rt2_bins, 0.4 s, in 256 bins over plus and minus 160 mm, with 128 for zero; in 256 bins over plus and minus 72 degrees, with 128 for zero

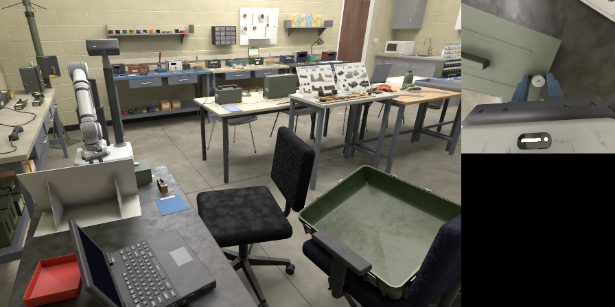R 470 29 789, -1 0 -100, 46 -89 -1, 32. Base. Camera 1983 175 1448, -86 34 -39, 37 93 -1

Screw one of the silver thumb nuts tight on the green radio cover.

0 128 128 128 129 127 207 180 128 128 128
